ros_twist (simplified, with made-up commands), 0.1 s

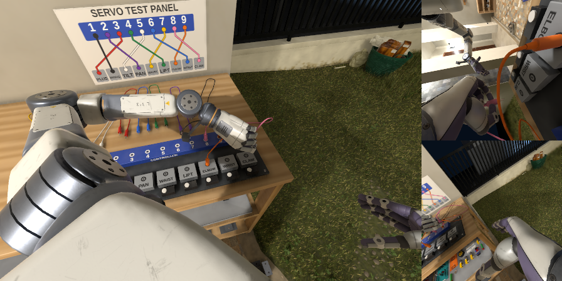R 426 -143 106, -21 82 -53, 98 15 -15, 96, tips 15 -12 123, 21 106 124, 4 106 125, -13 107 122, -28 104 102. L 464 176 106, 75 -40 -52, 44 90 -6, 1, tips 17 -35 106, 20 -56 108, 6 -45 62, -10 -43 56, -22 -42 51. Base. Head 40 50. Camera 109 49 525, 49 41 -77, 64 -77 0

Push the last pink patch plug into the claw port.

right_twist: {linear: {x: 0.000, y: 0.000, z: 0.000}, angular: {x: 0.00, y: 0.00, z: 0.00}}
right_gripper: {position: 0.096}
right_thumb: {thumb_x: 0.000, thumb_y: 0.000, thumb_z: 0.000}
right_index: {index_x: 0.000, index_y: 0.000, index_z: 0.000}
right_middle: {middle_x: 0.000, middle_y: 0.000, middle_z: 0.000}
right_ring: {ring_x: 0.000, ring_y: 0.000, ring_z: 0.000}
right_little: {little_x: 0.000, little_y: 0.000, little_z: 0.000}
left_twist: {linear: {x: -0.005, y: -0.006, z: -0.095}, angular: {x: -0.02, y: -0.04, z: -0.02}}
left_gripper: {position: 0.000}
left_thumb: {thumb_x: 0.001, thumb_y: 0.021, thumb_z: 0.012}
left_index: {index_x: 0.000, index_y: -0.019, index_z: 0.013}
left_middle: {middle_x: 0.000, middle_y: 0.000, middle_z: 0.000}
left_ring: {ring_x: 0.000, ring_y: 0.000, ring_z: 0.000}
left_little: {little_x: 0.000, little_y: 0.000, little_z: 0.000}
cmd_vel: {linear: {x: 0.000, y: 0.000}, angular: {z: 0.00}}
head: {pan: 0.00, tilt: 0.00}
